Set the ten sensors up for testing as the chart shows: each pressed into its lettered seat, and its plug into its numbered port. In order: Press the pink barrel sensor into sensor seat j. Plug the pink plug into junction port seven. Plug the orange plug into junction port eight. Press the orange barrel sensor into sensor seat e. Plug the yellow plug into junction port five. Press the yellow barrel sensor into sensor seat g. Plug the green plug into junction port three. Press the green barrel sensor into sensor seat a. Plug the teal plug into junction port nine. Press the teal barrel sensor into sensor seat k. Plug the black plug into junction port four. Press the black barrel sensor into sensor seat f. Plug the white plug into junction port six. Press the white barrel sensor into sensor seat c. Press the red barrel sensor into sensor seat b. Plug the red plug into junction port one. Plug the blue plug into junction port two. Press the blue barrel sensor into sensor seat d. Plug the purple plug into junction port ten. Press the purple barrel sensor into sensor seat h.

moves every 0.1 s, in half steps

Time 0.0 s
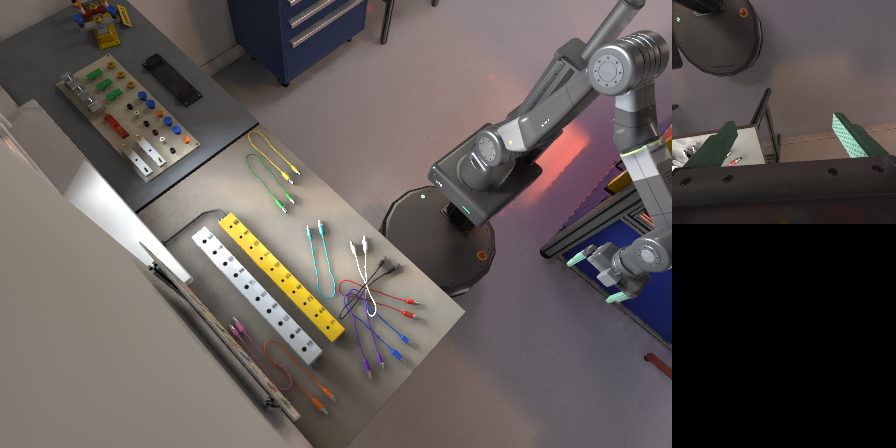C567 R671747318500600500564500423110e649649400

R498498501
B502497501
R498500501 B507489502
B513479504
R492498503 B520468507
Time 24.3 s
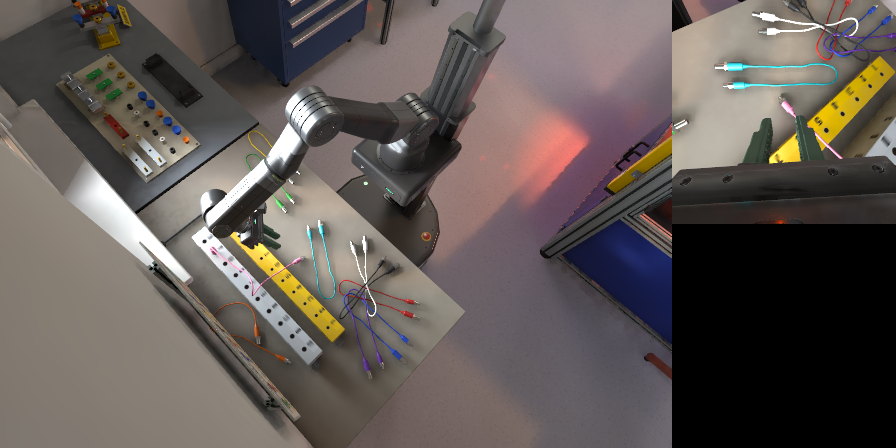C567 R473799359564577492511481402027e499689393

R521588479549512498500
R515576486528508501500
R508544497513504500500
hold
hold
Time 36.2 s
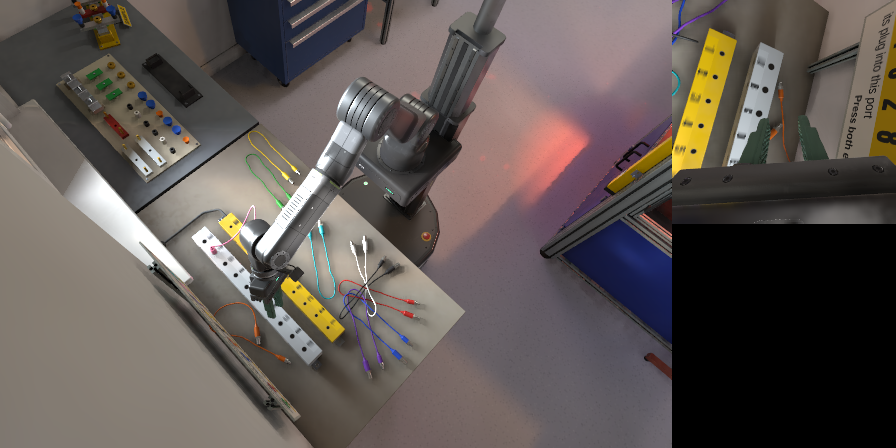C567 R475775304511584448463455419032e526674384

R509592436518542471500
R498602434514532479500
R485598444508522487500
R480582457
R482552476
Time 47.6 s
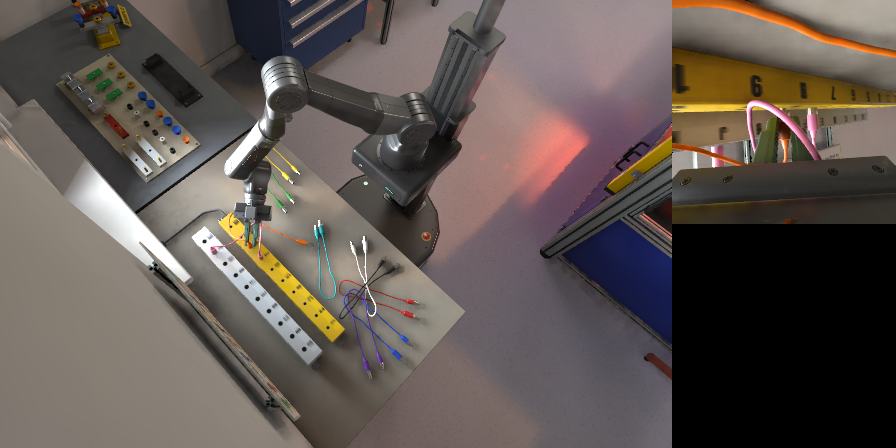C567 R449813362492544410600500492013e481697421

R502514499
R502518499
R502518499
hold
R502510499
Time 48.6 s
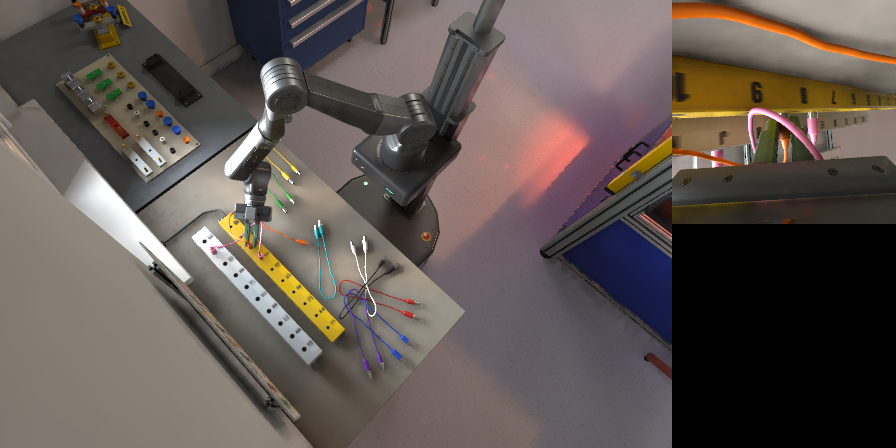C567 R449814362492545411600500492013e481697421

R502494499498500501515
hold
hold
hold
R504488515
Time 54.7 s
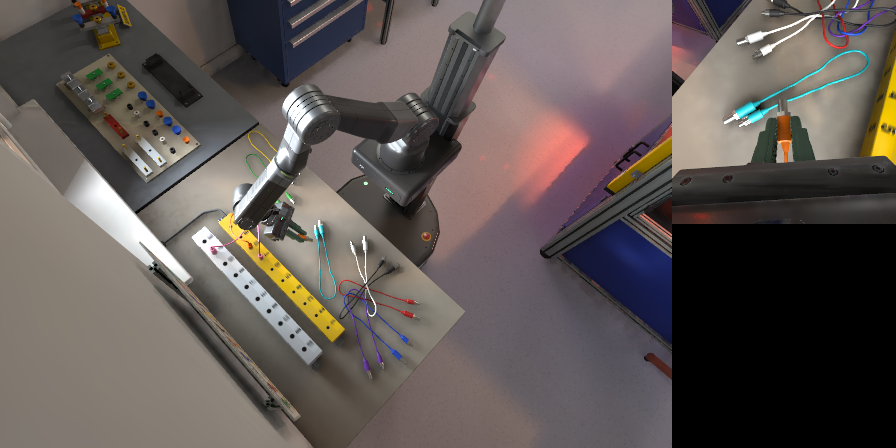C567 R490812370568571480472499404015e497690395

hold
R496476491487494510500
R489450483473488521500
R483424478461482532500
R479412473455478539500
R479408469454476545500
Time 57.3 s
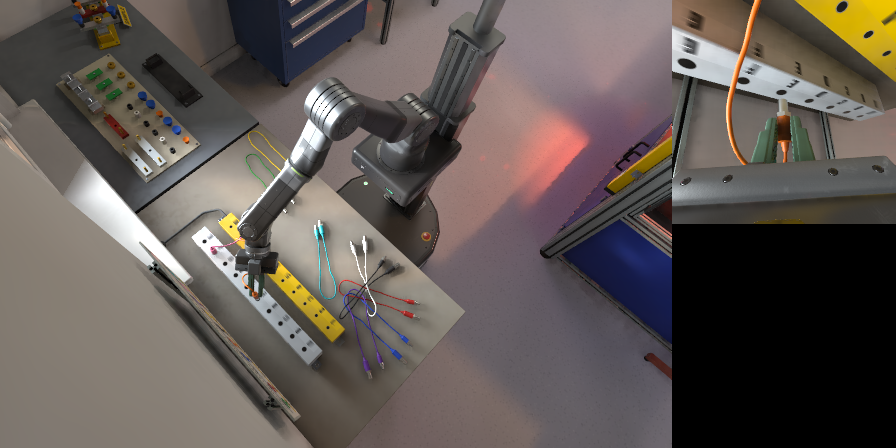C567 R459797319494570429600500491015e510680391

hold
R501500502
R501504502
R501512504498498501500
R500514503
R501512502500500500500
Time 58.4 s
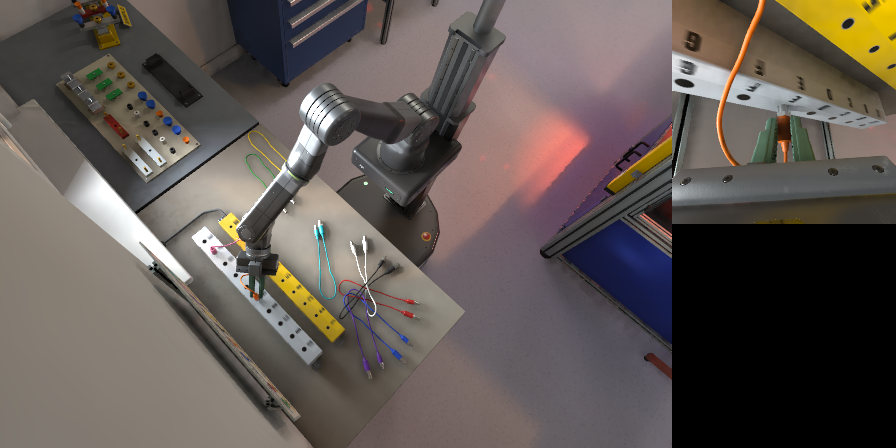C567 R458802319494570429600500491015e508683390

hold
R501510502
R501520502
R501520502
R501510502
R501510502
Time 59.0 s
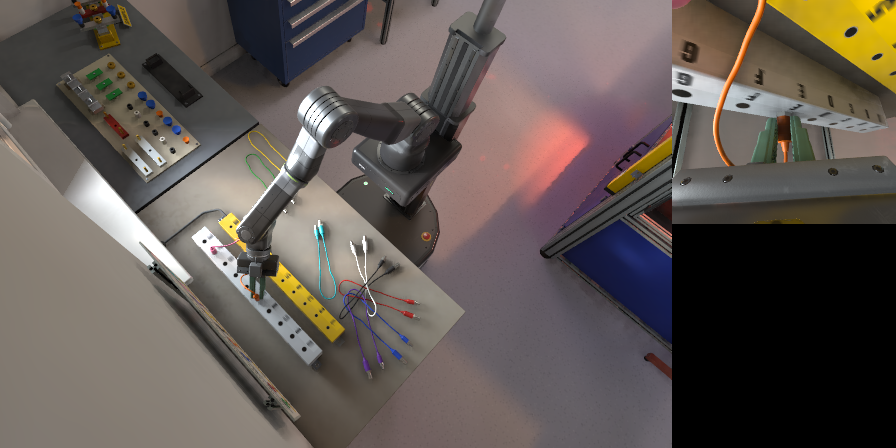C567 R458804319494570428600500491015e506685390

hold
R501502502
R501496502
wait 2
R501498502
R501500502500500500514
R501500502500500500512
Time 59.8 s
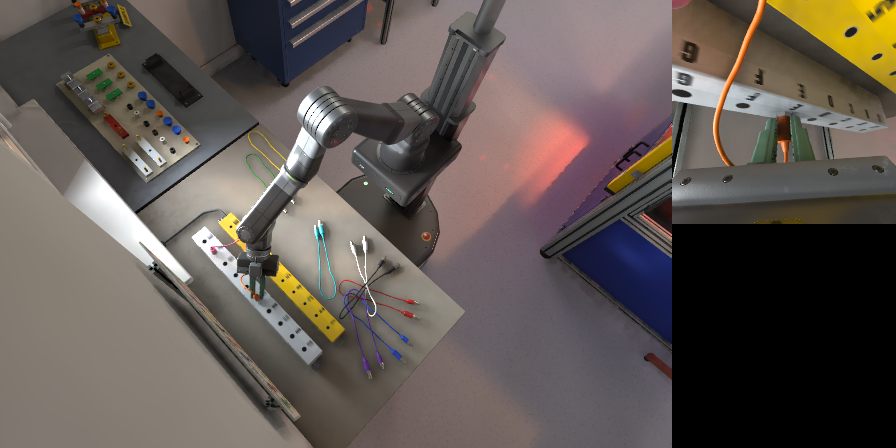C567 R458804319494570428600500492015e506685390

hold
hold
R501500502
hold
R501494504
R503470520
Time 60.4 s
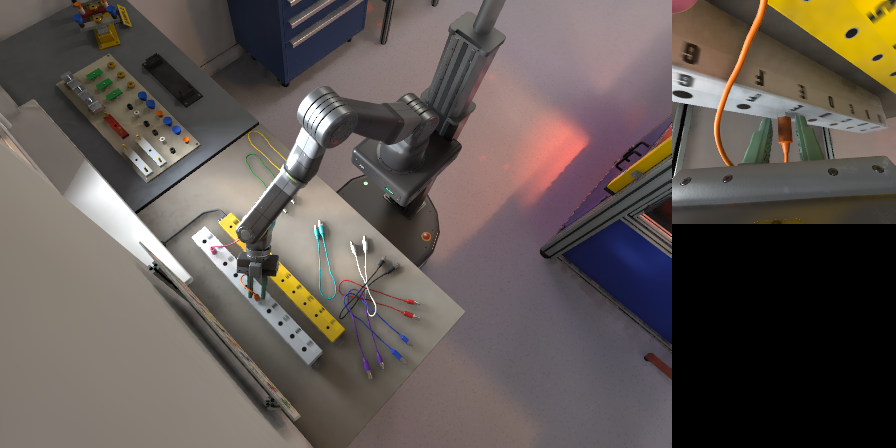C567 R458804320494570429600500491027e506684390

R505440539
R507410555500502500500
R507394565499504496500
R507386565498512484500
R505388566498522474500
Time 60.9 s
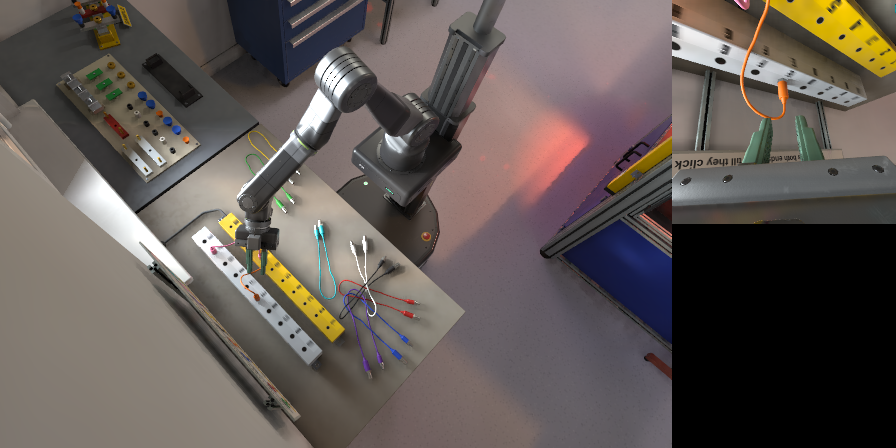C567 R459785332494569428599497489027e517668404

R505396576499530463500
R503410590502536456500
R498442610505540454500
R493472623508544454500
R494496630509546456500
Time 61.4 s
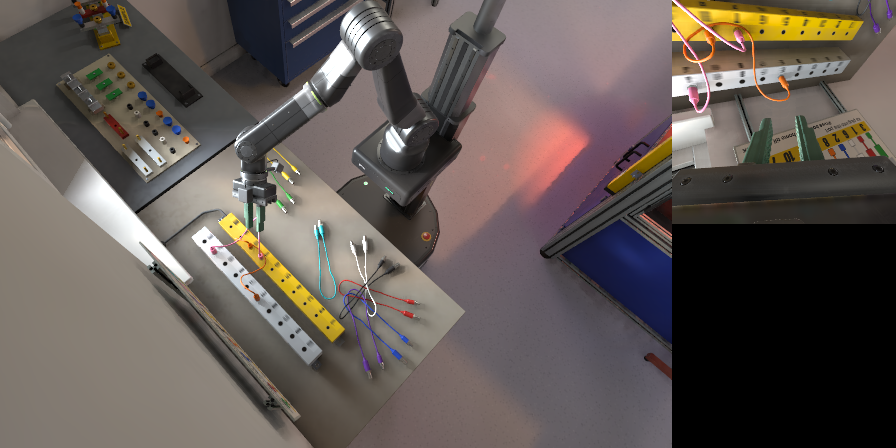C567 R459763359497573431581462456027e528657421

R499508634510544457500
R504518635511544459500
R510522633511544459500
R519526631510546457500
R525530629509546456500
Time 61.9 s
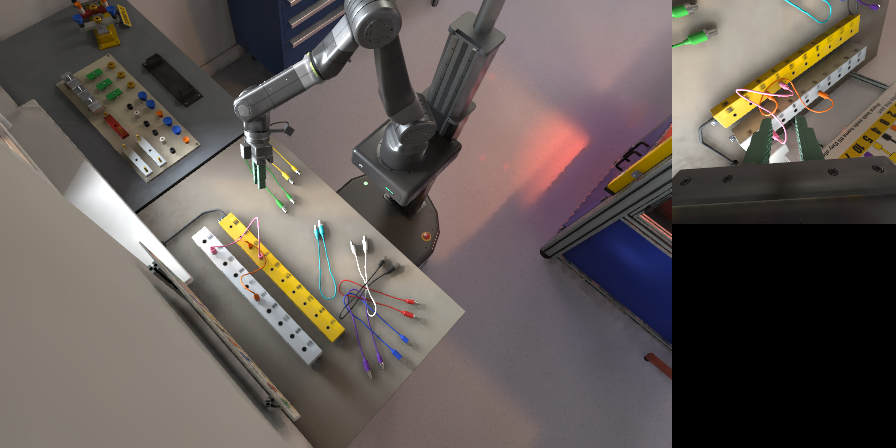C567 R460767394500579439537443427027e528655433

R529534624509548453500
R533538616511548452500
R535542606510546450500
R535546596510544447500
R534554585510542444500
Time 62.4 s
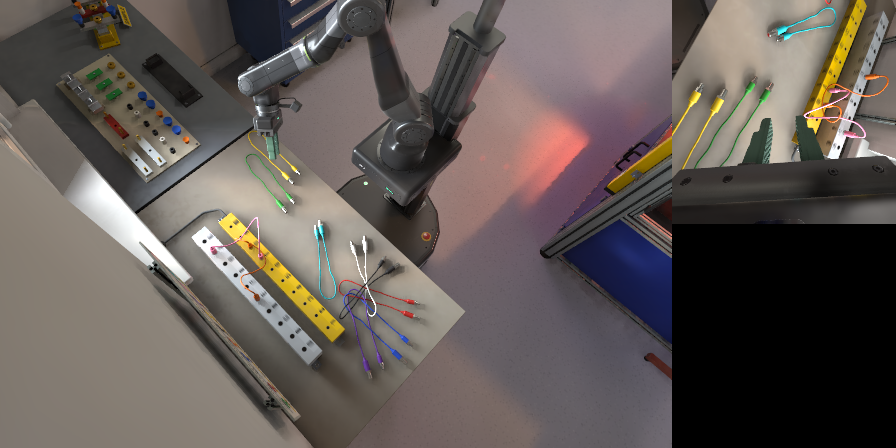C567 R469777424511582443478446419027e521657443

R530562573512538443500
R524572562512536443500
R520580553514532442500
R522590546515530441500
R523596540515528444500
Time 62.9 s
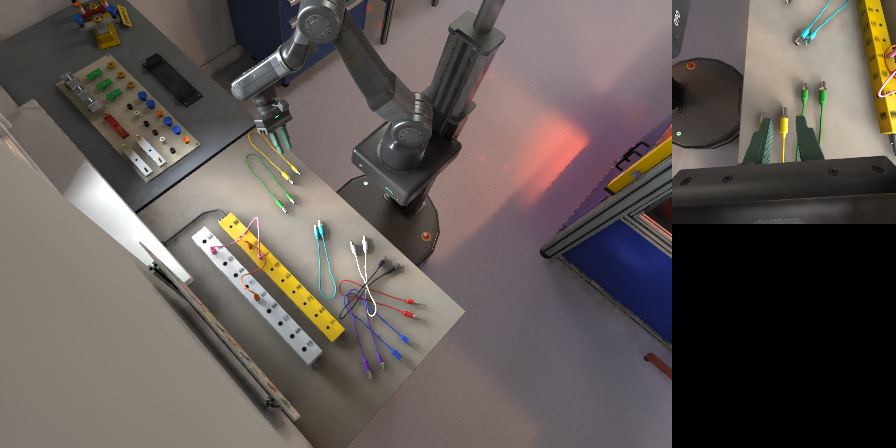C567 R475797440535576445432480429027e499673452

R519590528511520459500
R513574518507510477500
R509542506
R506514501502500499500
R502500499
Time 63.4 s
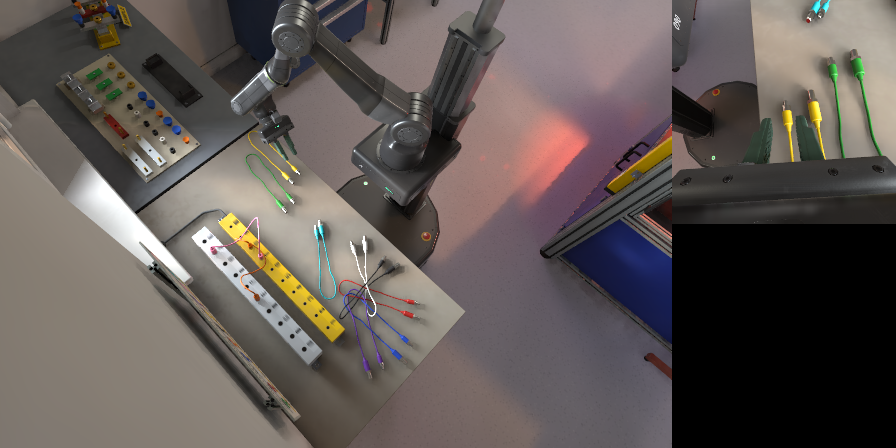C567 R477812444546570446424500435027e487687456

hold
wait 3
R502498499
hold
hold
R506508488501496502500
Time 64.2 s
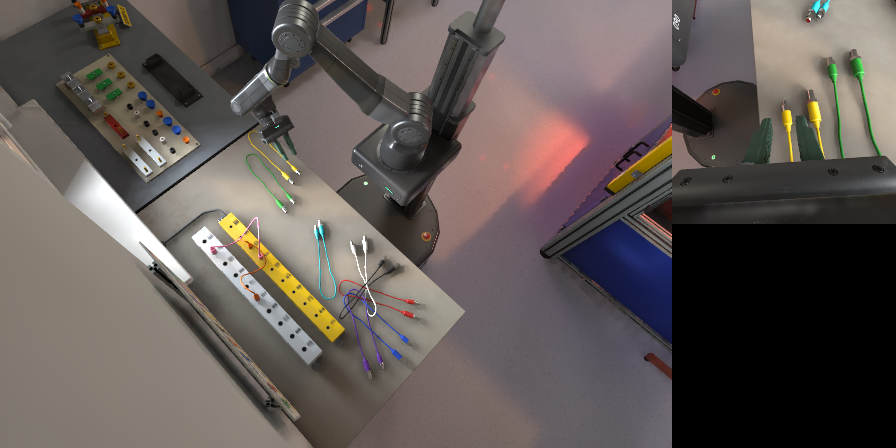C567 R477812444546570446424500435027e487687456

R512520476501494502500
R518528471502494499500
R522530476
R516532485500500500500
R506532495
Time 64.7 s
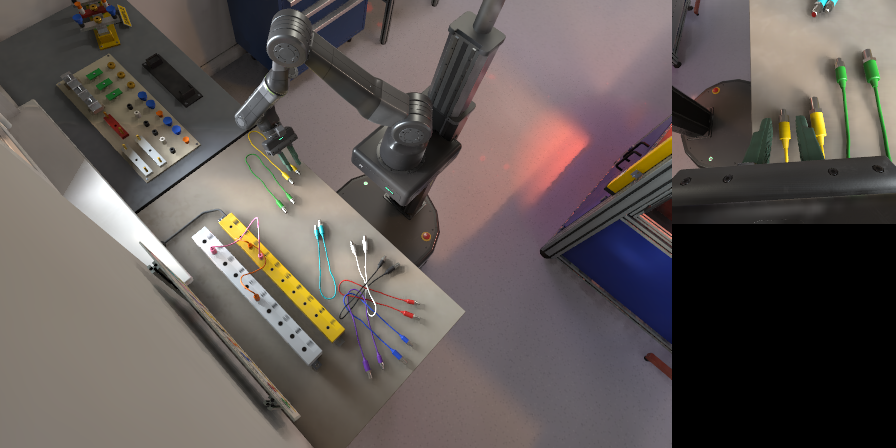C567 R481821438548571448426500433027e483691452

R503524500
R501514502500500500474
hold
hold
hold
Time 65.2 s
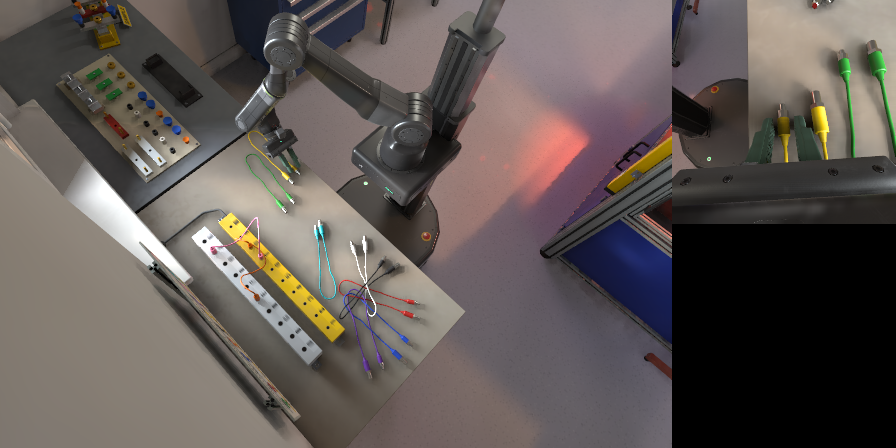C567 R481823439548571448426500433014e481694452

hold
hold
R502498499
R502486499
R502468499
R503448500
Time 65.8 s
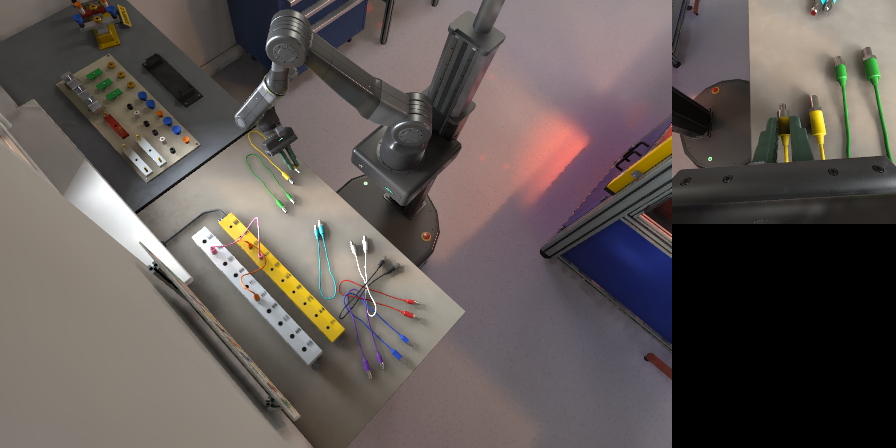C567 R481819439548571448426500433013e483691452

R504440499
R504458499
hold
hold
hold
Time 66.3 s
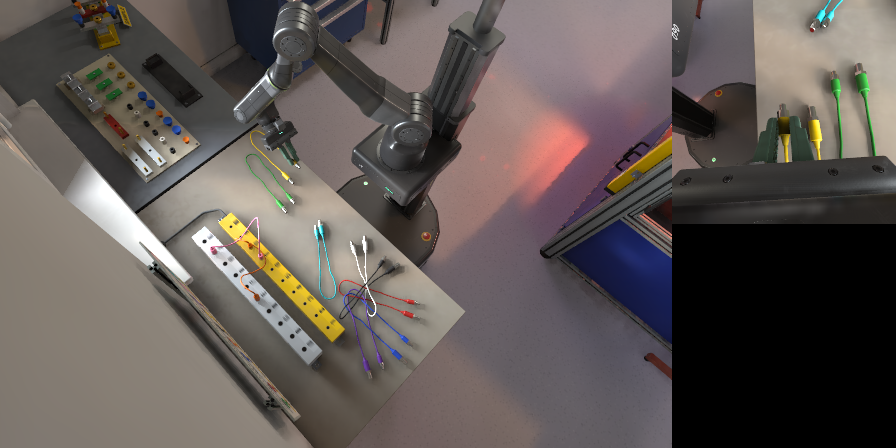C567 R481812439548571448426500433013e487685451

R494470499495498516500
R488440497489496536500
R486412495489494551500
R486404488486490558500
R484412469486482561500
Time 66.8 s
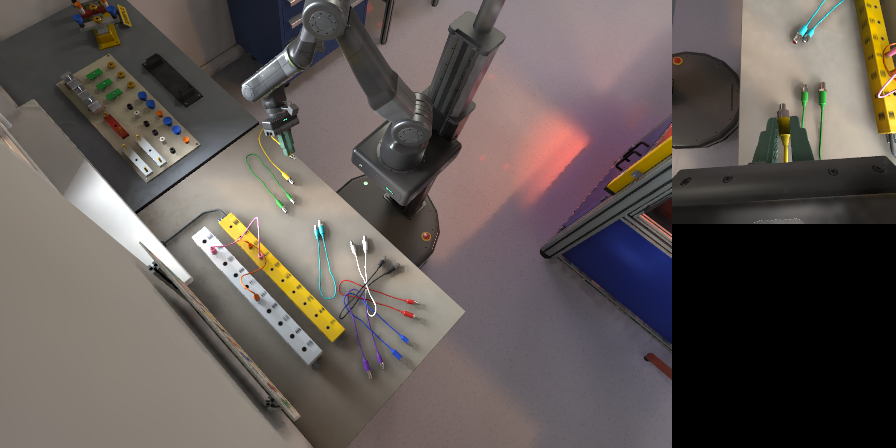C567 R477794437522579443437466430013e505668451

R478430449489474561500
R476448428491466557500
R475458414492462556500
R479466403491460554500
R483470395493458553500
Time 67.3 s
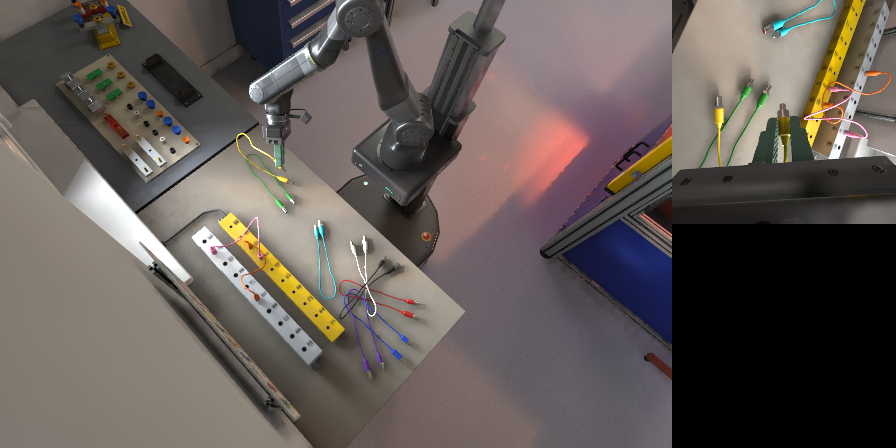C567 R471782415499579439488440421013e522657442

R487474387493456550500
R494478379495456549500
R502480373495456549500
R510482372495454549500
R518484371495454549500
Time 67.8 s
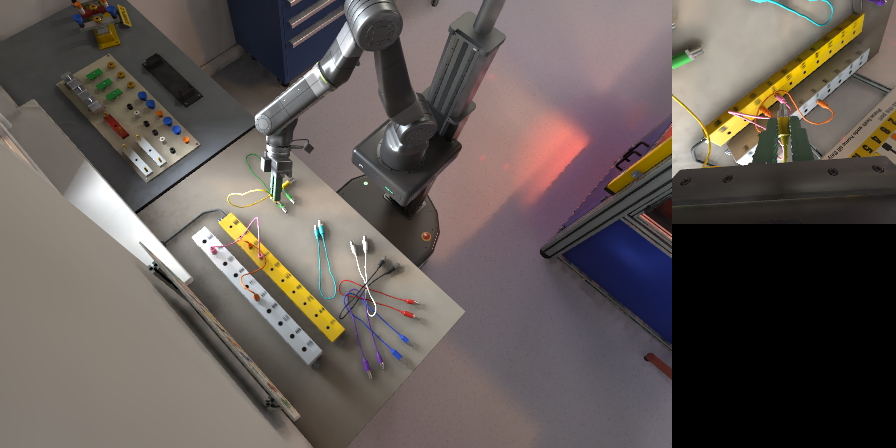C567 R471776382491574434548445431013e528655430

R525486371496454548500
R530488371496456548500
R536494372498456550500
R536506375500458550500
R530524381502460549500
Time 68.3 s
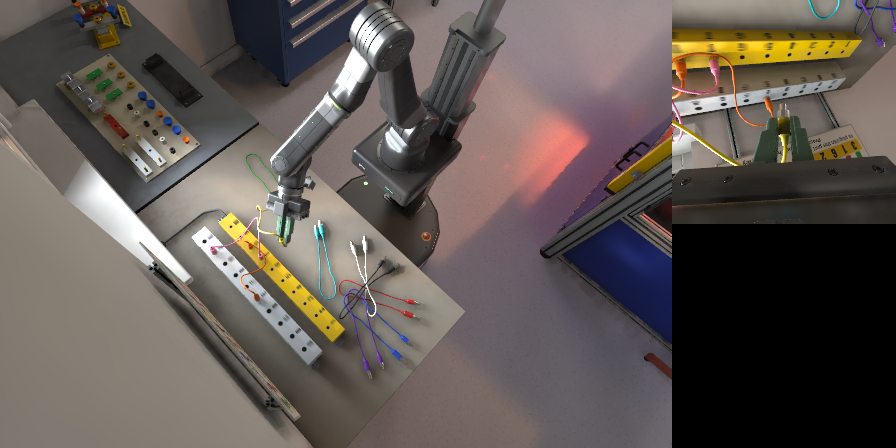C567 R479776349486568428588476460013e532656417

R507562407506468541500
R484596436511478532500
R477618463511486522500
R483622481508492514500
R492598496505498506500
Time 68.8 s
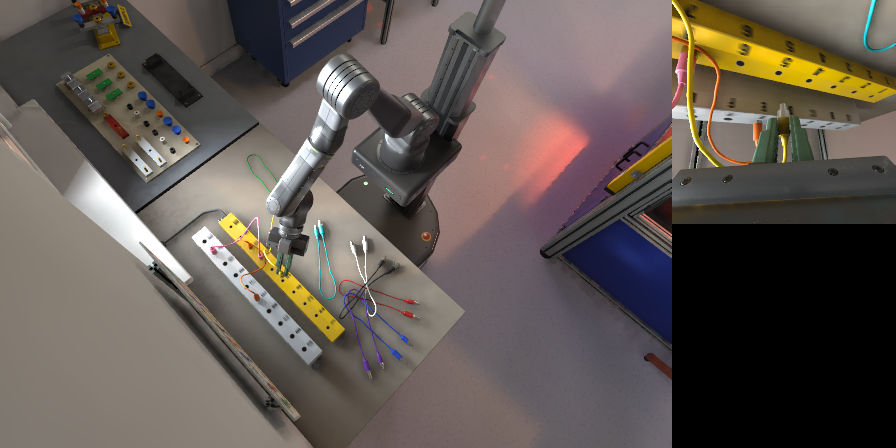C567 R476802335482571432597500474013e516671399

R497564502
R501530504
hold
R501502502
hold
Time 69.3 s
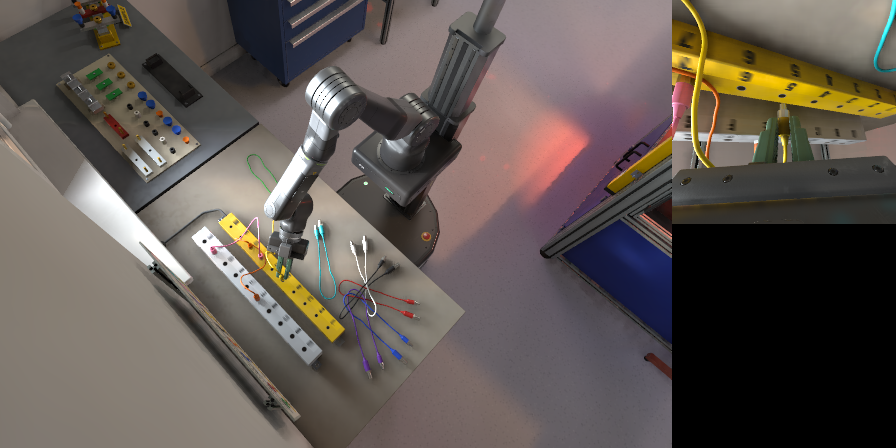C567 R475808336481571432596500474013e510677396

hold
hold
R502504503
R502510503498500501500
R502514503
R501512502
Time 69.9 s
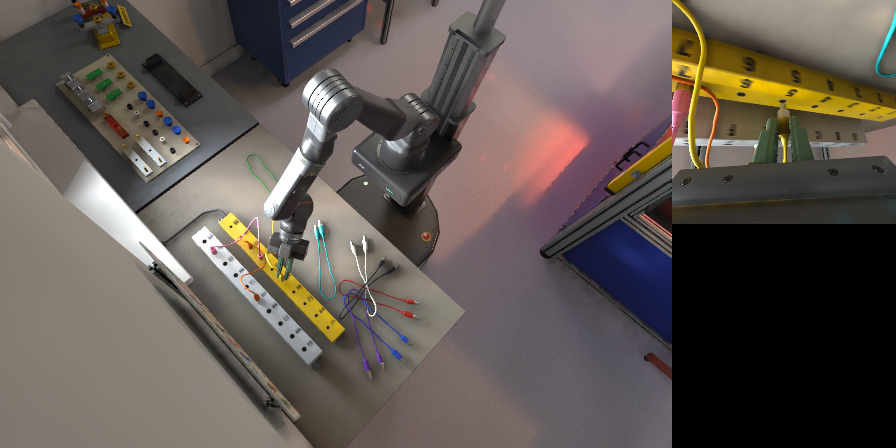C567 R475810336481570431596500474013e509679396

R501512502
R501512502
hold
hold
hold
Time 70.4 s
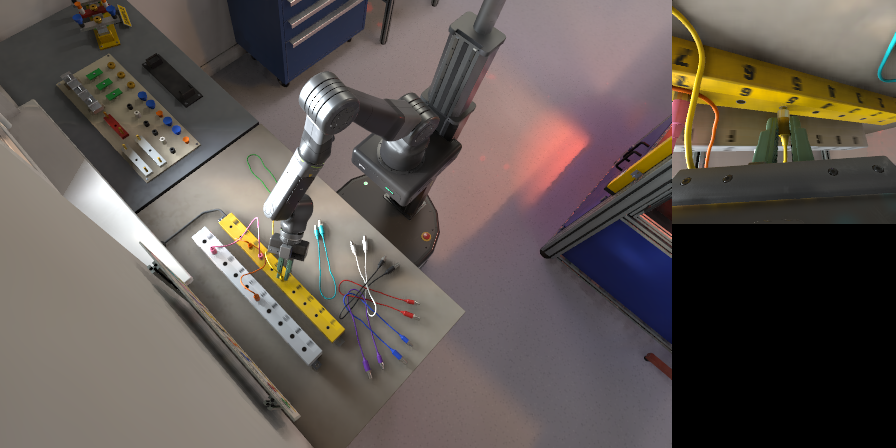C567 R475812336481570431596500474013e507680395

R503510500
R501514502
R501518502
R501518502
hold
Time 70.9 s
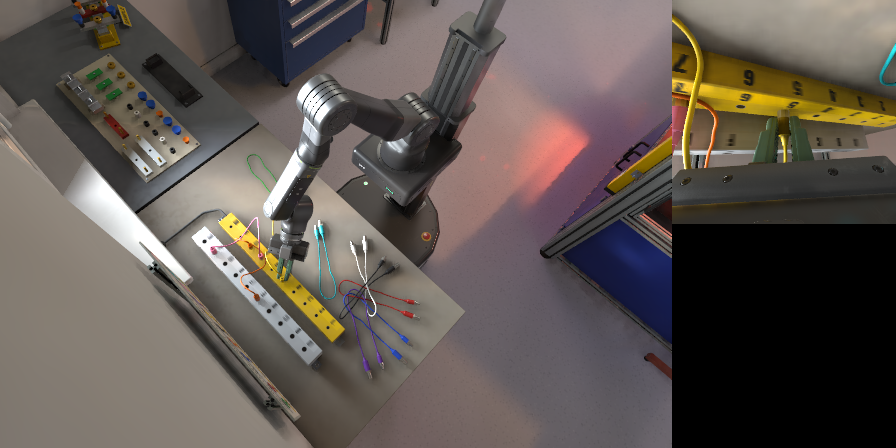C567 R475813336481569430597500474013e505682395

hold
R501504502
R501496502
R501494502
hold
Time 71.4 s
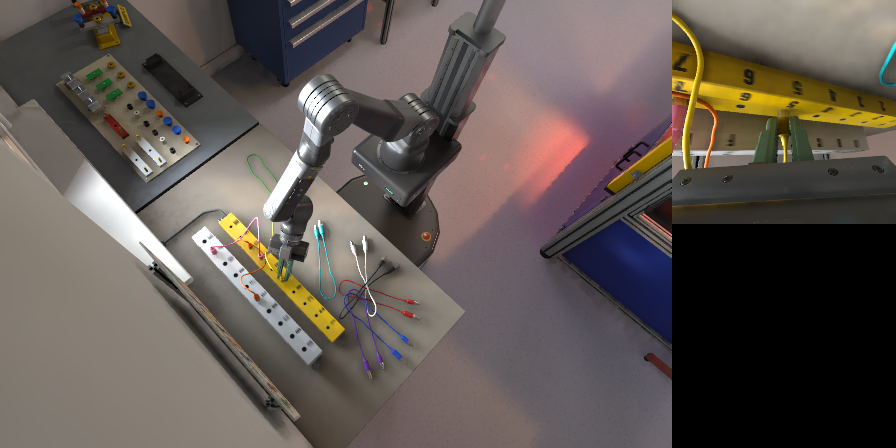C567 R475813336481571432596500474013e506681395

hold
R501494502500500500518
hold
hold
hold
hold
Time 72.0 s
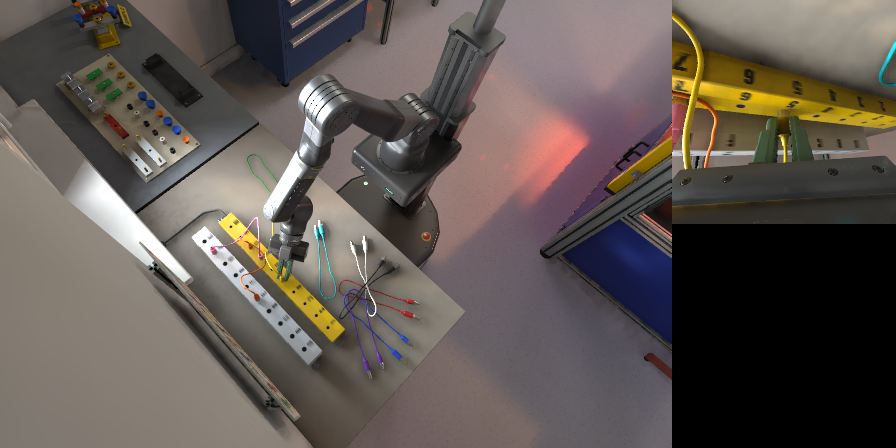C567 R475813336481571432596500474013e507681394

hold
hold
hold
R504496505
R507472520
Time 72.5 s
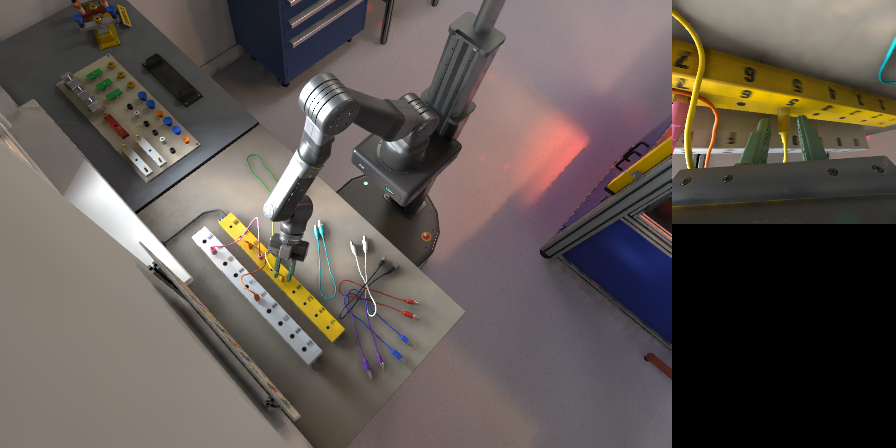C567 R475813336481571432596500474031e507680395

R512444539
R516414554499500498500
R519396558496498495500
R515400549495496484500
R507416542497494472500
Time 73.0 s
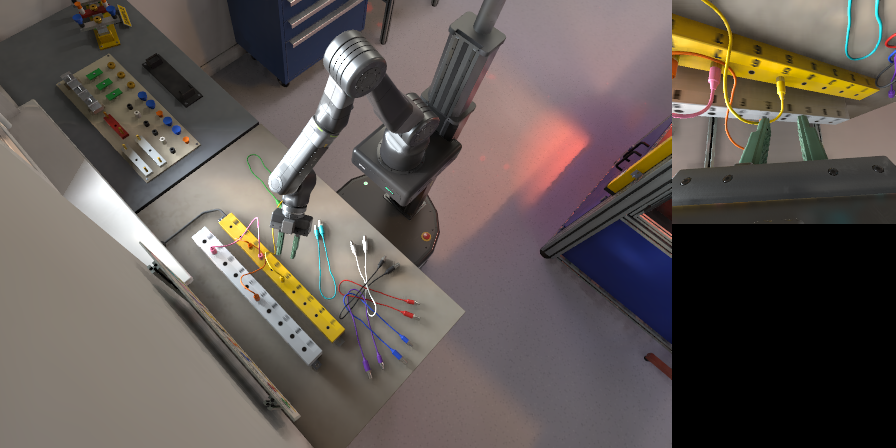C567 R479791349486570430597495475031e521664409

R501442547504496462500
R497466565513500455500
R494492588524506449500
R488512607536512448500
R487524618544516449500
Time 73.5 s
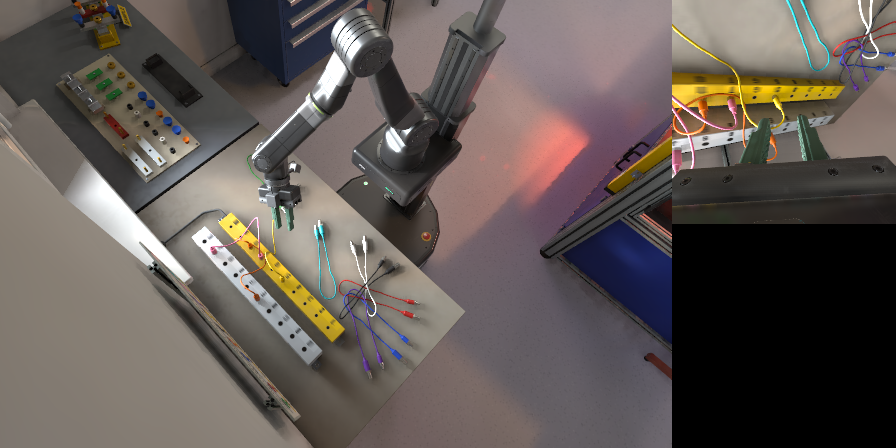C567 R477784368514579441586461468031e522660418

R488530622548518451500
R491534617551518454500
R495536609556518458500
R497538595559516462500
R500538583562512466500
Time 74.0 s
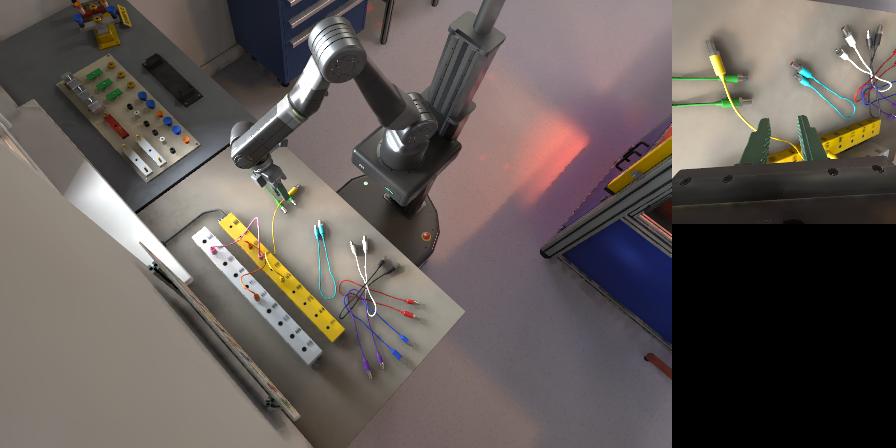C567 R475792398541588476560454435031e509668418

R502542569564508469500
R502544556566506475500
R498548547570502480500
R495550539568500484500
R495558526550498490500
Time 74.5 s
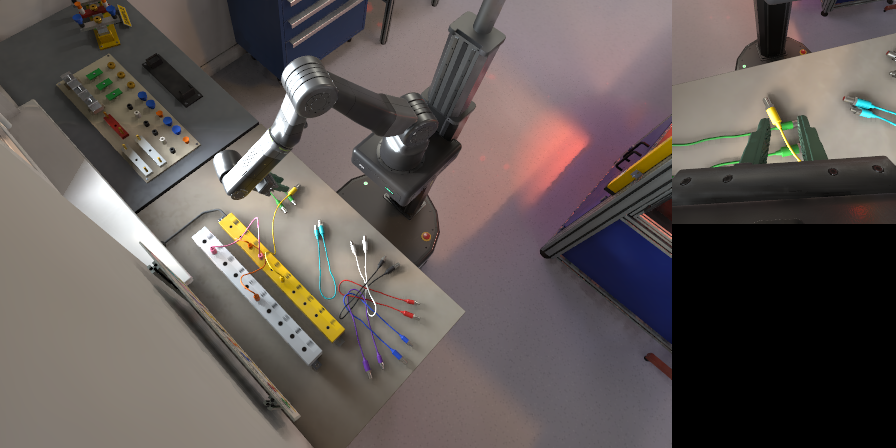C567 R474804412560576524549488414031e495685407

R498560517532498496500
R500538507
R501514502
R503500500
hold
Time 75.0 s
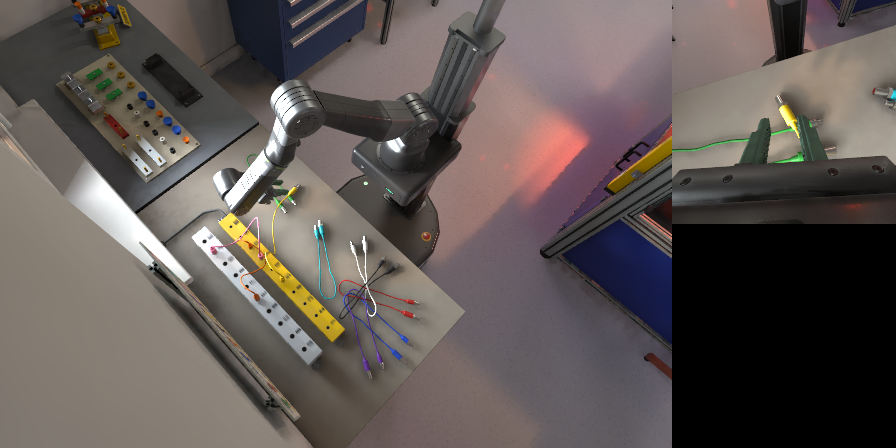C567 R473812414561571535550500413031e490694402

hold
hold
R508502501500484503500
R516506501496470505500
R520506500495462506500
